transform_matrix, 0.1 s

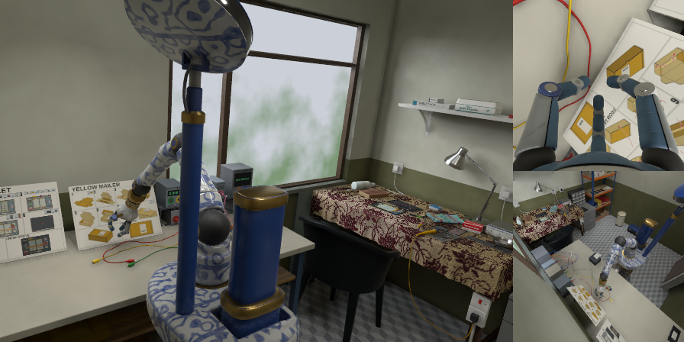R 664 91 91, 40 25 -88, 91 2 42, 30, tips 0 -23 147, 20 11 147, -20 11 147. Base. Camera -874 604 818, 75 -61 -26, -61 -79 9
matrix: -0.121 0.908 0.401 0.664 0.969 0.020 0.246 0.091 0.215 0.418 -0.882 0.091; gripper: 0.030; thumb: 0.000 -0.023 0.147; index: 0.020 0.011 0.147; middle: -0.020 0.011 0.147
base: 0.000 0.000 0.000

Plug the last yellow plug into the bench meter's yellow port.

matrix: -0.420 0.887 0.191 0.634 0.901 0.383 0.201 0.143 0.105 0.256 -0.961 0.093; middle: -0.020 0.012 0.147
